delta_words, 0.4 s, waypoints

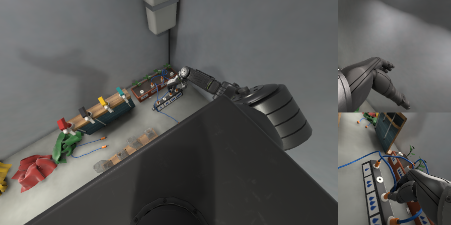R 14 699 487, -2 99 -10, -99 0 17, 0, tips 14 31 105, 14 46 106, 5 37 56, -8 35 50, -18 34 45. L -446 73 100, 3 31 95, 100 3 -5, 81, tips 13 10 103, 18 -89 104, 3 -89 105, -11 -90 102, -24 -88 86. Base. Head -34 66. Camera 783, 0 91 41, 100 0 0

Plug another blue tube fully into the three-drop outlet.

R right 1 down 9 tipaway 0t500510497i501490497m500501499r500501499l500500499 L away 1 tipaway 0 B500500500
